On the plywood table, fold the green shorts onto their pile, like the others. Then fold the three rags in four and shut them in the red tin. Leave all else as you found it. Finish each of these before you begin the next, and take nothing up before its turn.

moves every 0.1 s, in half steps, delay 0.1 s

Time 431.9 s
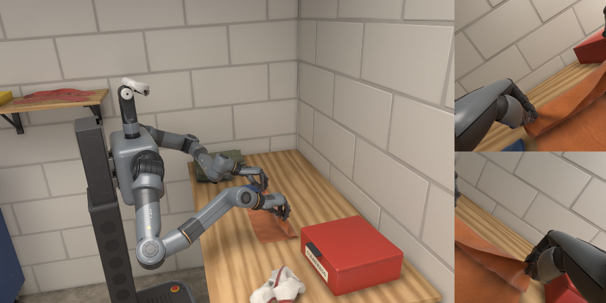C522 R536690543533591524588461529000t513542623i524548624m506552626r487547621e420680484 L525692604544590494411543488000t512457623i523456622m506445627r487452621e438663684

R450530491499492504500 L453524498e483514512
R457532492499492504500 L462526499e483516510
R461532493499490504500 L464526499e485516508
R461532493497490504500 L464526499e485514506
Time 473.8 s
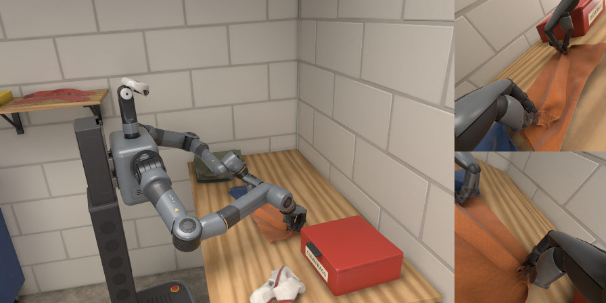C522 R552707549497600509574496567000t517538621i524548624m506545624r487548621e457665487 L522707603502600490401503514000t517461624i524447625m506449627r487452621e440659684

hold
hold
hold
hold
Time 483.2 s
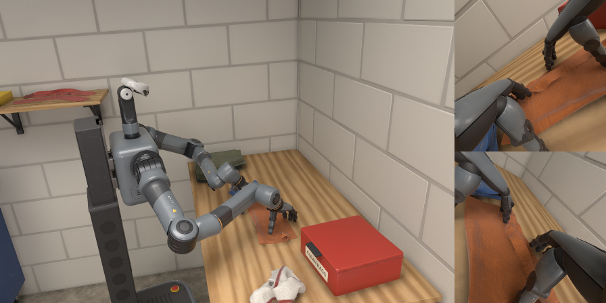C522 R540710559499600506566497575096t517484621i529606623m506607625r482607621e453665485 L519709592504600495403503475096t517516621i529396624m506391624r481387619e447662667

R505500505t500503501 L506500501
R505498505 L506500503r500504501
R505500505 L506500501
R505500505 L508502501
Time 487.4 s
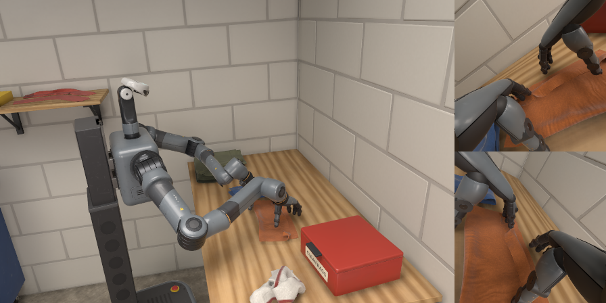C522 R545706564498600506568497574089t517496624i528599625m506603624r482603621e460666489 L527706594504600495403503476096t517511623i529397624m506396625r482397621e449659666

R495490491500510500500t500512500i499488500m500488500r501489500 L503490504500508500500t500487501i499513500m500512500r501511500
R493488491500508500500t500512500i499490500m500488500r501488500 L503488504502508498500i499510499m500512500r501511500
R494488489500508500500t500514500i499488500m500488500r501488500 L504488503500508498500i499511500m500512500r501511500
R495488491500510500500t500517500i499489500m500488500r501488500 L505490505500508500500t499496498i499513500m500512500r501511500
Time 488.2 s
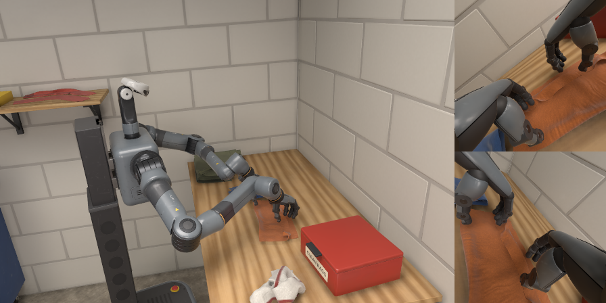C522 R543702560499600506577497564028t517526624i525569625m506573625r485573621e455665486 L529702596504600495401503489043t517487624i526428625m506427625r485426621e448656669

R493496493500510500500t500502500i499494500m500489500r501489500 L505494505500508500500t500490500i499510500m500511500r501512500
R493496493500510500500t500502500m500495500r501494500 L505494505500508500500t500490500i500505500m500506500r501506500
R495496493500510500500t500502499i500497499m500500499r500497500 L505494505500508500500t500490500i500503500m500504500r500505500
R495494495500508500500t501512497i499493498m500498499 L505496505500506500500t500498499i500503499m500502499
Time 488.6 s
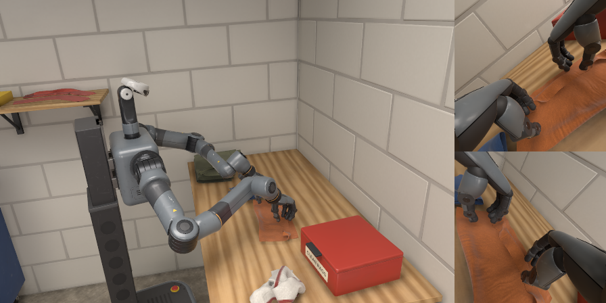C522 R542701559500600506582496558017t517530624i525563625m506564624r486563621e453665485 L530701597503600495400503495021t517474624i525437625m506437625r486436621e448655671

R495496495500506500500t500501500i500499500m500499500 L503498504500506500500t501486496i499510497m500506498
R496500497500506500500t500506498i500496499m500497500 L502500502t500497500i500500501m500501500
R496500497500506500500t499496502i500503501m500499501 L502500502500504500500i500497501m500499501
R496500497500506500500t500497501 L503500504500504500500t500501501i500498501m500499501
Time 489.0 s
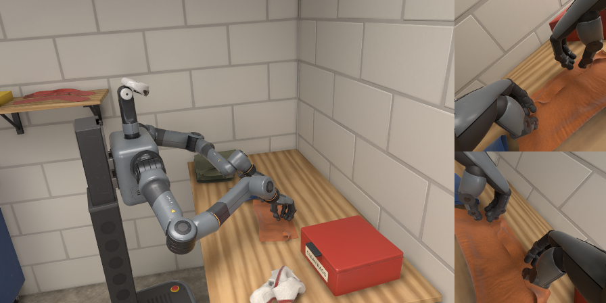C522 R541701558500600506584496554008t517536622i525559624m506562624r486563621e452665484 L531701597503600495400503498012t517468623i525440625m506439624r486438621e448655672

R497500496500506500500 L501498504500504500500t500500501i500498500m500499500
R497500496500506500500t500498500 L501500504m500499500
R496500497 L502500502500504498500
R496500497500504500500 L502500502
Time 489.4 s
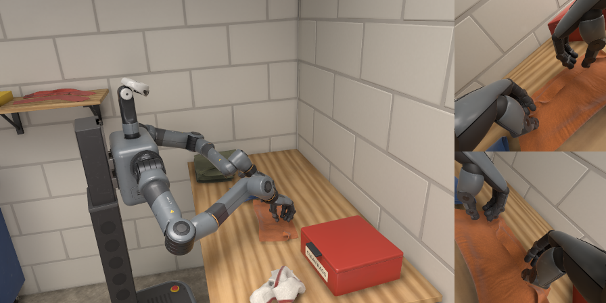C522 R540701557501600506586496550014t517532623i525562625m506562625r486563621e451665484 L531701598503600495400503501014t517468624i525438625m506438625r486438621e448655673

R497498496500506500500 L502500502500504500500
R498500498500506500500 L503500504
R498500498 L502498502500502500500
hold
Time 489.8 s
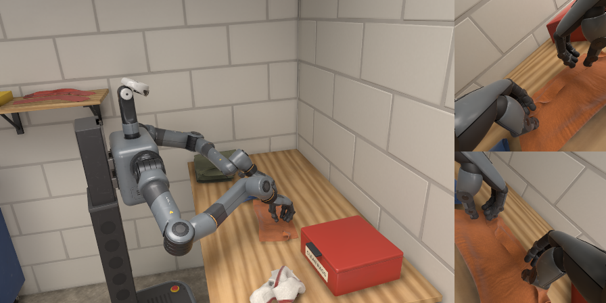C522 R540701557501600506588496547014t517531623i525562625m506562625r486563621e450666483 L532701599503600495400503503014t517468624i525438625m506438625r486438621e448655673

hold
L498500500
R500502500 L500502500
R501514496499502496500 L506514497501502496500
R501528492501504492500 L511528492503502492500
R501534490501506490500 L513534490503502492500
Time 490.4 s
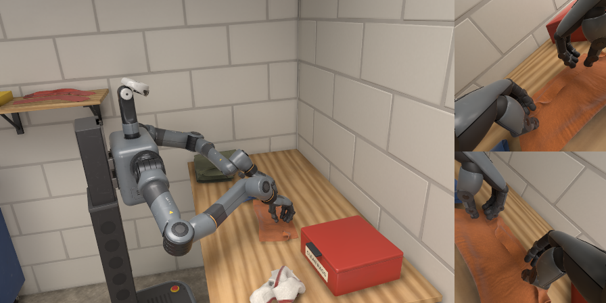C522 R540703556503600506588495546014t517531623i525562625m506562625r486563621e448667483 L533703598505600495400505504014t517468624i525438625m506438625r486438621e448656672

R501534490501506490500 L513532492503502492500
R501528494 L507528495
R500522498 L504520499
R500510500 L500512502
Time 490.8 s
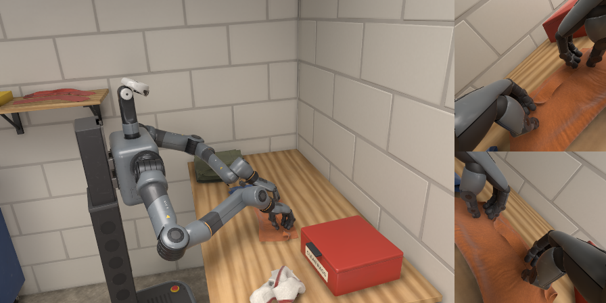C522 R540709554508599507589489544014t517531623i525562625m506562625r486563621e445671484 L535709597510599497401510505014t517468624i525438625m506438625r486438621e447659670

L500510502
hold
Lt500502500
Rt501496501i500503500m500503500r500502500 Lt500504500i500498500m500498500r500498500
R506508501498500502500t501489501i501509500m500509500r499508500 L504510501501500504500t500511500i501492500m500492500r499492500
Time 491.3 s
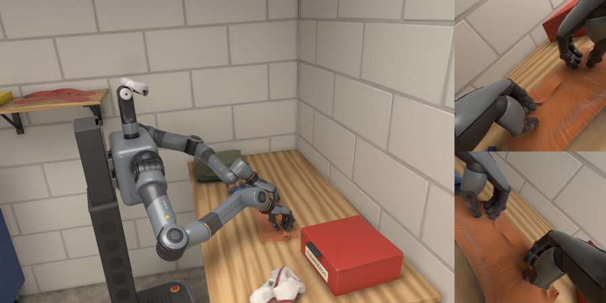C522 R540709554509599507589489544014t516532623i525562625m506562625r486563621e445671484 L535709597510599497401510505014t517468623i525437625m506438625r486437621e447659670

R508508503499500506500t501481501i501514500m500514500r499510500 L508510501499500506500t500518500i501487500m500487500r499487500e507490493
R508508503499500506500t501473500i502517500m500516500r499516500 L510508501499500506500t500526499i502483500m500483500r499488500
R506510503499500504500t501467498i502517500m500517500r499513500 L508508501501500504500t500533498i502483500m500478499r499484500
R504510501t501464496i502517500m500518500r499516500 L504510499501500504500t500537497i502482500m500479500r498482500
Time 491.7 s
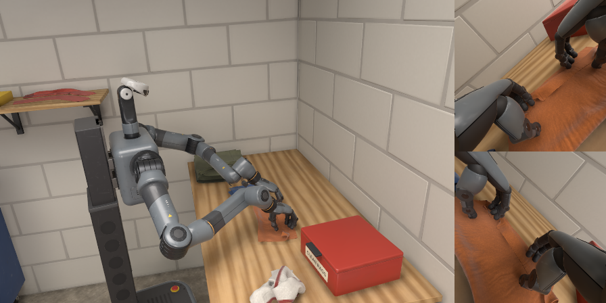C522 R542709555506600506590492544052t518512624i527581625m506580625r485579621e448670485 L537709597507600497400507505050t517486622i527420625m506420625r485423622e449657668

R504512501499500504500t500463494i502518500m500518500r498518500 L504510499t500537495i502482500m500478499r498480499
R506510501t500473493m500513499r499516499 L506510501t500529494i501487500m500487500r499485499
R506506501t498483494r499510499 L508506501500500502500m500495500
R504504501500500500500t497492497 L506504501t498506498
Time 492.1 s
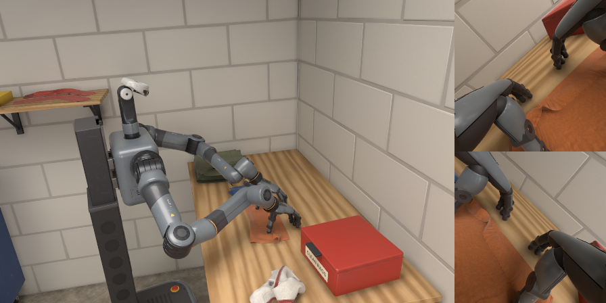C522 R543710555504600505590495544096t519477617i528598625m506598624r483597621e449670486 L538710597504600497400504505096t518524617i528402625m506400624r483402621e449657666

R506500503t498501501m500501500 L506502501t498494503
R506500503t498513505 L506502501t499485506
R506502503498500500500t499514505 L508502501t499484505
R506502503t499515504 L508502501500500502500t500483505
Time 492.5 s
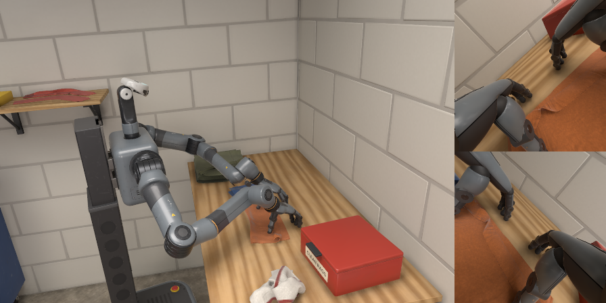C522 R544710556503600504590495544096t516483620i528598625m506599624r483599621e451670486 L539710596504600497400504505096t517516621i528401625m506401624r483401621e450656665

R508504503500500500500t500515504 L508506501t500484504
R508506503t500513503 L508508501t501487502
R508506503t501511502 L510508501t501488502
R508508503500500500500t501510502 L510508501t501489502
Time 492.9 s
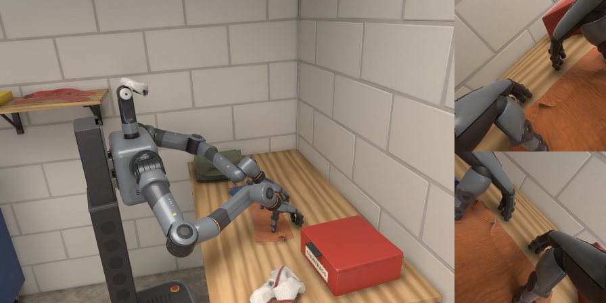C522 R545709557503600504590496544088t516494623i528598625m506599624r483599621e452670487 L540709596503600497400503505088t517505623i528401625m506401624r483401621e450655664

R508508503 L510508501
R508508503 L510510501
R508508503t501505501 L510510501
R508510503 L510510501t501494501
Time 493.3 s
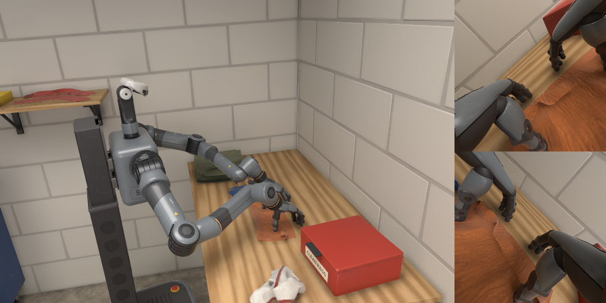C522 R546709557503600503590496544086t516497624i528598625m506599624r483599621e454670488 L542709596502600497400503505086t517504624i528401625m506401624r483401621e451655663

R511510505t501504501 L510510501
Rt502504501 L510510501
R508510503t502504501 L510510501t501495501
R508510503t502504501 L510510501
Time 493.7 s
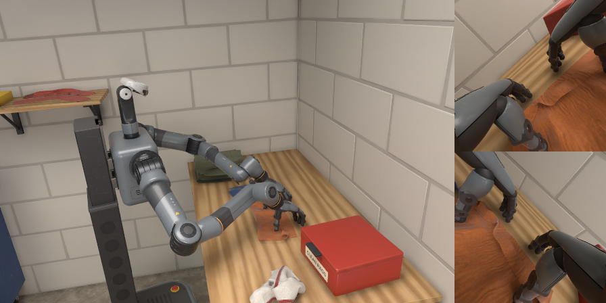C522 R547709558502600503590496544087t517495624i528598625m506599624r483599621e455671489 L543709596502600497400503505086t517504624i528401625m506401624r483401621e451655661

R508510503502500500500 L510510501
R506510503t501504501 L508510501t501495501
hold
hold
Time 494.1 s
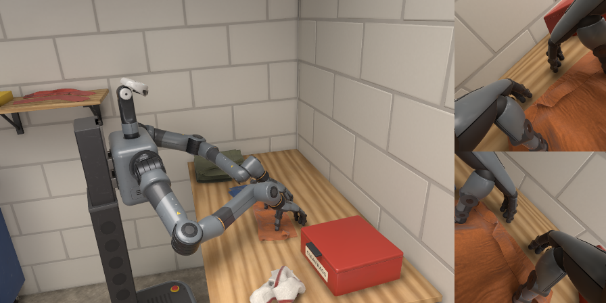C522 R548709558502600503590497544089t517494624i528598625m506599624r483599621e456671490 L544709596502600497400503505087t517505624i528401625m506401624r483401621e451655660

hold
R502486500 L504488501
R502466500 L504468501t500495501
R502470502t500501500 L502470500t500500501
Rt499497499 L498486500t499504499
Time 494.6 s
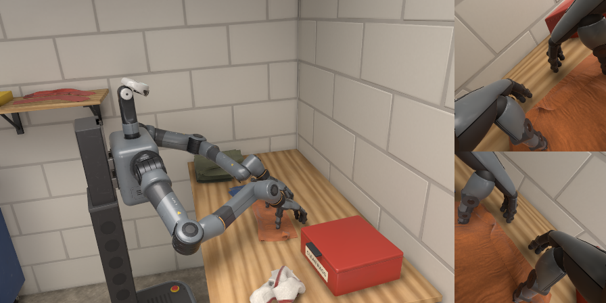C522 R549705558502600504590496544084t518498625i528598625m506599624r483599621e456669489 L545705596503600497400503505083t517500625i528401625m506401624r483401621e452653662

R498496500 Lt500504499
Lt500503499
Rt500502500i500498500m500497500r500496500 L500500498t500500499i500502500m500503500r500504500
R497500496500498500500t500508500i499493500m500491500r501491500 L497500494t500493500i499508500m500509500r501509500
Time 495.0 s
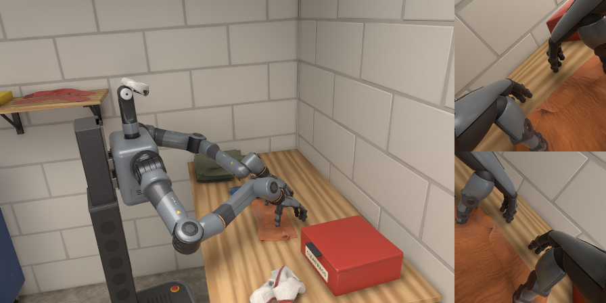C522 R549705558503600504590496544087t517495624i528598625m506599624r483599621e456669489 L544704596503600497400504505087t517505624i528401625m506401624r483401621e452653662

R493498493t500512500i499489500m500488500r501487500 L497500490500502500500t500489500i499511500m500512500r501513500
R493498491500498500500t500511499i499490499m500488500r501487500 L494500489t500488500i499510500m500512500r501513500
R494500489500498500500t500510499i499490499m500488500r501488500 L494498489500502500500t500489500i499510500m500512500r501512500
R494500489500498500500t500511500i499489500m500488500r501488500 L497500490500502500500t500489500i499511500m500512500r501512500
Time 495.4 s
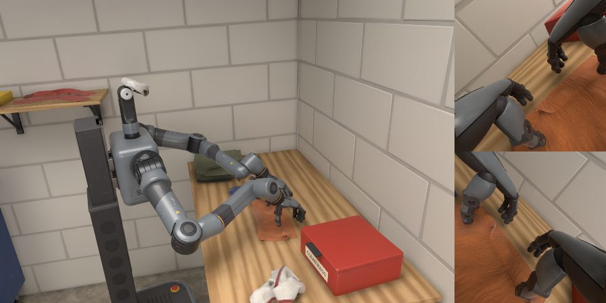C522 R548704557503600504589496545062t517508623i527587625m506586624r484584621e455668487 L544704594503600497400503506063t517493624i527413625m506414625r484416621e452653661

R493500491500496500500t500511500i499487500m500488500r501488500 L497500490t500490500i499511500m500512500r501512500
R493500491t500510500i499488500m500488500r501488500 L496500488500502500500t500491500i499511500m500512500r501512500
R495500491500498500500t500509500i499488500m500488500r501488500 L494498489t500491500i499513500m500512500r501512500
R495500491500498500500t500509500i499489500m500488500r501490500 L495498491500502498500t500490500i499513500m500512500r501510500
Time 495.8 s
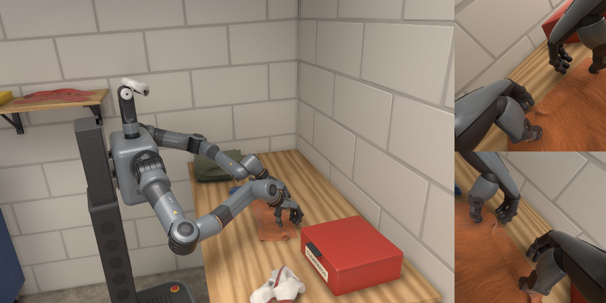C522 R546704555503600504588496547035t517520623i526572624m506571625r485569621e453667486 L543704592503600497400503508037t517482624i526427625m506429625r485431621e452653660

R493500491500498500500t500509500i499493500m500495500r500495500 L496500488500502498500t500490500i499507500m500505500r500505500
R492498489500498500500t500509500i500495500m500496500r500497500 L497500490500502500500i500504500m500502500r500503500
R492498489500496500500t500502499i500497499 L494500489500502500500t500491498i499508498m500504499
R493500491t501514496i499490497m500493498 L494500489500502500500t500498500i500503500m500503500
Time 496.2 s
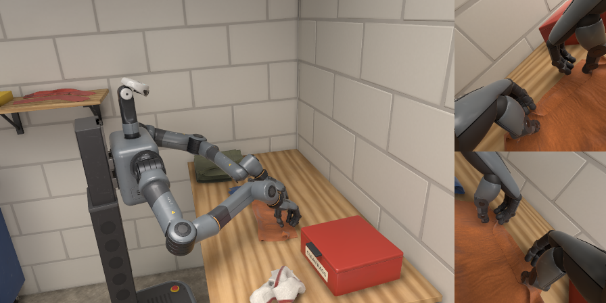C522 R545704552503600504587496548016t517530623i525563625m506563625r486562621e451666484 L542704590504600497400504509018t517471624i525437625m506436625r486438621e452654659

R495500491500498500500t500502500i500499500m500499500 L496500488500502500500t500495499i500504499m500501500
R494500489500498498500t501510498i500496499m500498499e493488491 L496498488500502500500t501485495i499508497m500503498r501506500
R492500489t499494502i500504502m500502501 L496498488500502500500t500498500i500502500m500501500r500502500
R493500491500498500500t500501500i500499500m500499500 L495500491500502500500t500503501i500496501m500500501r500499500
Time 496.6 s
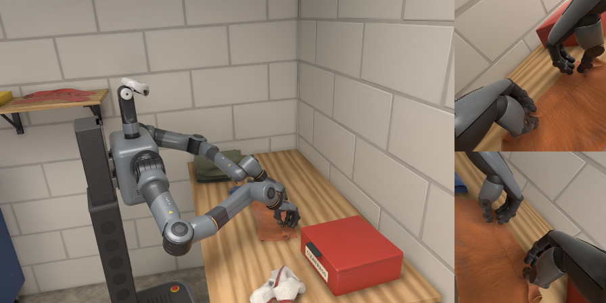C522 R544704550503600504586495550005t518538622i525558623m506559624r486561621e449664482 L541704587504600497401504511001t517461621i524445623m506440623r486441621e452654658

R493500491500496500500t499495502i500503501m500502501 L495500491500502500500m500498501
R495498491 L494500489500504500500e502494498
R495498491500498500500 L496500488e502492498
R493500491500498500500 L496500488500502498500
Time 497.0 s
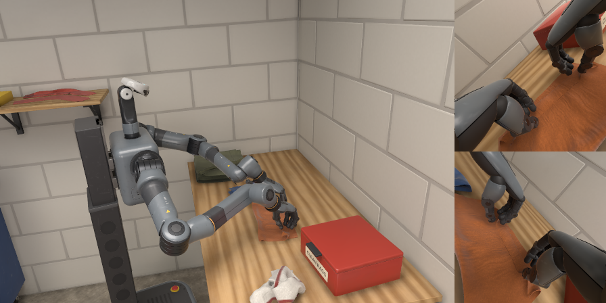C522 R542704548503600504585495552011t517533624i525561624m506561625r486561621e447663481 L540704585504600497401504513011t517467623i525439625m506439624r486439621e453653657

R493500491500498500500 L496500488
R495508495 L497506494
R500514498 L498514498
R500518500 L500520500
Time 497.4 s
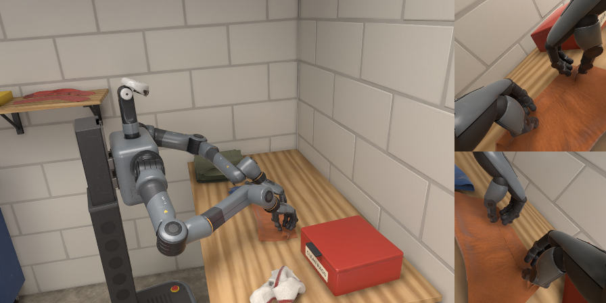C522 R541705547503600505585495553012t517533624i525561624m506561625r486561621e445664480 L540705583505600497401505513012t517467623i525439625m506439624r486439621e452654656

R500518500 L500518500
R500512500 L500510502
hold
hold
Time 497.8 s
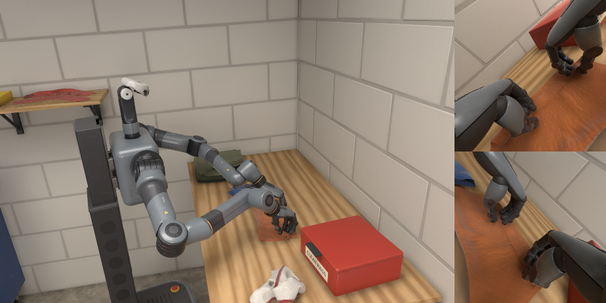C522 R541708546503600505585495553012t517533624i525561624m506561625r486561621e445665481 L540708583504600497401505513012t517467623i525439625m506439624r486439621e452655656

hold
hold
hold
R498498500 L498498500
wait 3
R500510502 L500510500
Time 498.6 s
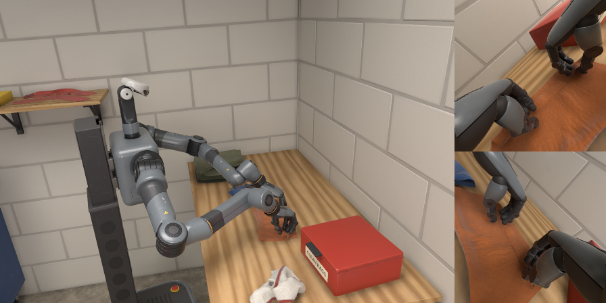C522 R541708546503600505585495553012t517533624i525561624m506561625r486561621e445665481 L539708583505600497401505513012t517467623i525439625m506439624r486439621e452655656

R500518502 L500518500
R500514500 L500514500
hold
hold
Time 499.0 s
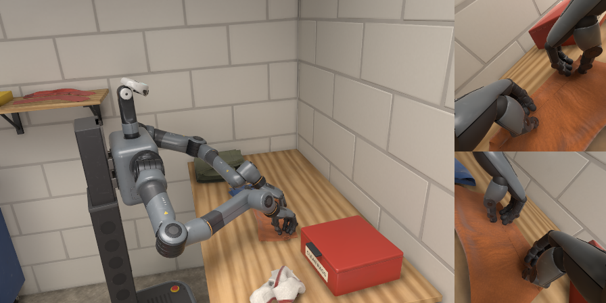C522 R541709547504600504585495553012t516533624i525561624m506561625r486561621e445665481 L539709583505600497401505513011t517467623i525439625m506439624r486439621e452656656

Rt501499500 Lt500501501
R502510500t501495500i500504500m500504500r500504500 Lt500507501i501495500m500495501r500495500
R504510501500500502500t501488500i501510500m500509500r499510500 L504510499t500514501i501488500m500488501r499490500
R506510503t501480499i501514500m500514500r499511500 L508512499t500523500i502480499m500480500r499486500
R506510503498500502500t501473499i502517500m500516500r499516500 L508512499t500530499i502475498m500475499r499484500
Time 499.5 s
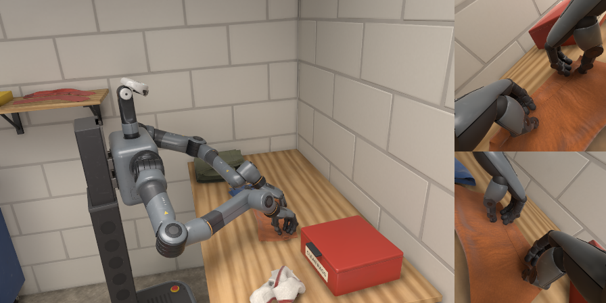C522 R541709547503600505585495553022t517529623i525567624m506567625r486567621e446665481 L540709583505600497401505513021t517470623i525432625m506433624r486432621e452655655

R504510501t501468498i502518500m500518500r498517500 L506512499500500502500t500537497i503471497m500471497r499486501
R504510501500500502500t501465497i502518500m500518500r498519500 L506512499501500504500t500540495i503472496m500477498r499484500
R506510503500500502500t501471496r499514500 L506512499t500532495i501492501m500493501r499487500
R506510501t499480496 L506510501i500504503m500503502
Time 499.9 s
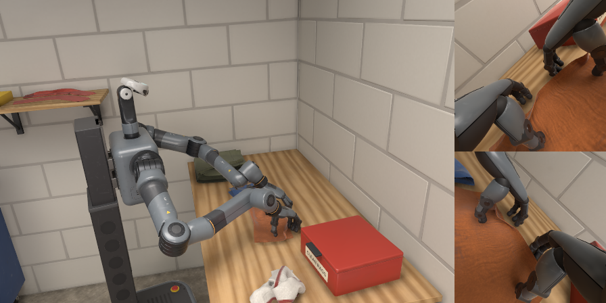C522 R543709548502600504585496553077t520496622i527589625m506589625r484588621e448666482 L541709583503600497401503513091t519507621i529398621m506401622r484413622e452655653

R506506501t497490498 L506506499t498508498i499510503
R504504501500500502500t497499500m500502500 L506506499500500502500t498496501m500505501
R506504503t498510503 L508506499t499484505m500505501
R506506503t499516504m500502500 L508506499t500482505m500505501
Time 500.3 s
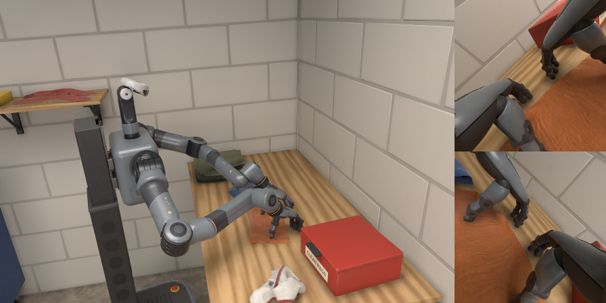C522 R544710548501600504585497553093t517483619i528593625m506592625r483593621e449666483 L543710583503600497401504514094t517517619i528407624m506405624r483407621e453655651

R507506505t500516503m500502500 L506506499t500485504
R507506505t500514502 L508508499t501486502
R508508503500500500500t500512501 L510510499t501488501
R508508503500500500500t500509501 L510510499t501488501
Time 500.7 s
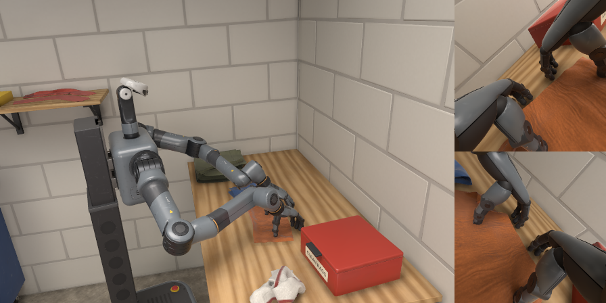C522 R545710549501600503585498553079t517498623i528593625m506594625r483593621e451666484 L544709582502600497401502514079t516504623i528407624m506410625r483407621e453654649

R508510503 L510510499t501490501m500499500
R511510505t501506501m500499500 L512510498t501491501m500498500
R509510505t501506501 L512512498m500497500
R509510505 L512512498m500497500e503494494
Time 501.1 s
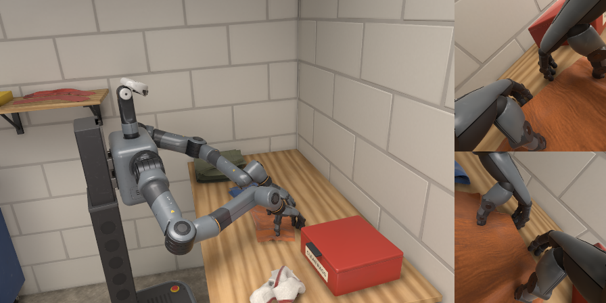C522 R546710550500600503585498553076t516501623i528593625m506593625r483593621e452666485 L545709582501600497401502514075t516500623i528407624m506409625r483407621e453653647

R508510503t501506501 L510512499t502492501e504488497
R508510503 L510512501m500498500e505492495
R508510503 L510512501e502494498
Rt501505501
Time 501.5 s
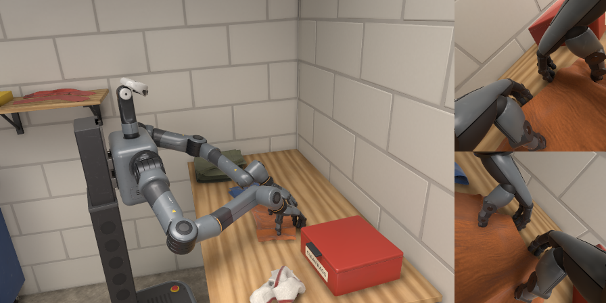C522 R547709551500600503585498553075t516501624i528593625m506593625r483593621e453666486 L546709582501600497401502514076t517499623i528407624m506407625r483407621e454650646

Lt502492501
hold
hold
R502486500 L506492499500500498500
R502464500 L506474499
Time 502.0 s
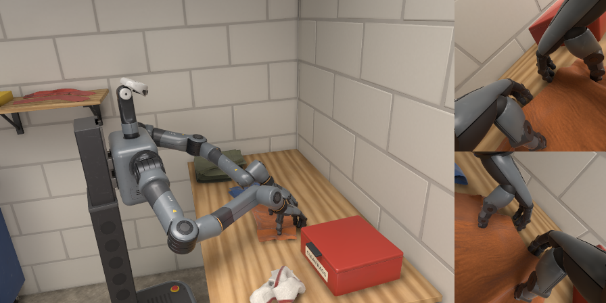C522 R547709551500600503585499553075t517502624i528593625m506593625r483593621e454666485 L547709582501600497401501514075t517498624i528407624m506406625r483407621e454650646

R502468500t501499500 L504474499t500499501
R498484502t500496499 Lt499505500m500501500
Rt500495499 Lt499507499
L500500500t499505499
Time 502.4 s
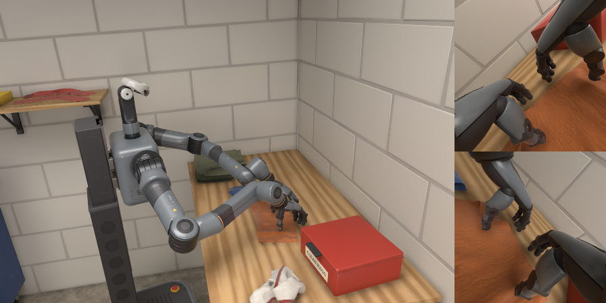C522 R548704551501600503585498553074t517503624i528593625m506593625r483593621e454664485 L547705582502600497401502513072t518496624i528407624m506406625r483407621e455648647

R502502500
hold
R500500500
hold
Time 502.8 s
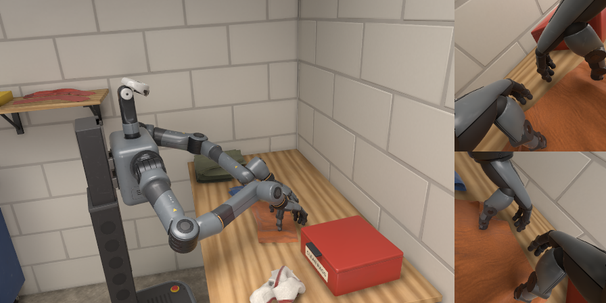C522 R548704551501600503585498553076t517501623i528593625m506593625r483593621e454664485 L547705582502600497401502514076t517499624i528407624m506407625r483407621e455648648

R500502500
hold
hold
hold
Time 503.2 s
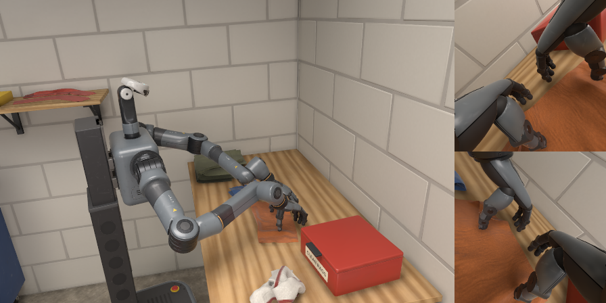C522 R548705551501600503585498553076t517501623i528593625m506593625r483593621e454664485 L547705582502600497401502514076t517499624i528407624m506407625r483407621e455648648

R499494496500488500500t500503500i500498500m500499500r500497500 L495498507500492500500t500495500i499507500m500506500r500505500
R501490494500476498500t500511501i500494501m500497500 L490496513500484500500t500489500i499512500m500511500r501510500
R501488492500470498500t500503500i500498500m500499500 L488494518500480500500t500488500i499513500m500512500r501511500
R501488490500470498500t500511500i500494500m500496500 L486494516500480500500t500489500i499512500m500512500r501511500
